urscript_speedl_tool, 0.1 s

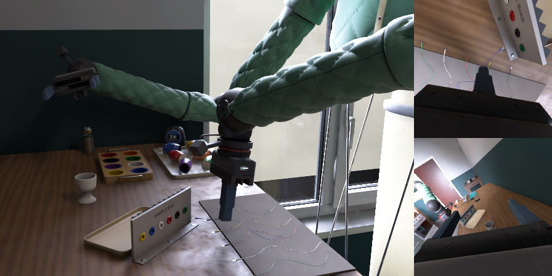R -347 187 1170, 10 7 -99, -97 24 -8, 110. L 39 385 855, -12 98 -14, -35 9 93, 0. Camera 431, 0 26 97, 100 -1 0

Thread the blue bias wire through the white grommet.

speedl(in_tool([0.000, 0.000, -0.002, 0.00, 0.00, 0.00]), a=5) # right
rq_move(0) # right
speedl(in_tool([0.112, -0.114, 0.029, 0.05, 0.20, 0.68]), a=5) # left
rq_move(250) # left
